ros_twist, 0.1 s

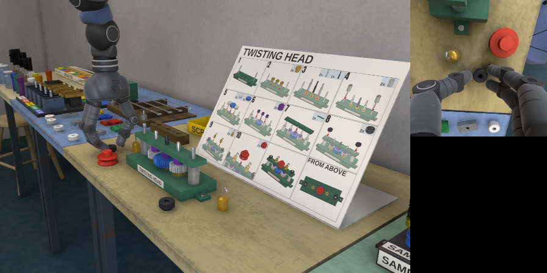R 541 234 28, 0 -1 -100, -99 -14 0, 26, tips 0 -24 175, 15 25 176, -15 25 177. Base. Camera 316 -657 334, 46 83 -31, 88 -48 0

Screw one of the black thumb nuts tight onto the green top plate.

twist: {linear: {x: -0.002, y: 0.006, z: -0.008}, angular: {x: 0.00, y: 0.00, z: 0.00}}
gripper: {position: 0.019}
thumb: {thumb_x: 0.000, thumb_y: 0.088, thumb_z: -0.033}
index: {index_x: 0.000, index_y: -0.067, index_z: -0.018}
middle: {middle_x: 0.000, middle_y: -0.075, middle_z: -0.018}
cmd_vel: {linear: {x: 0.000, y: 0.000}, angular: {z: 0.00}}
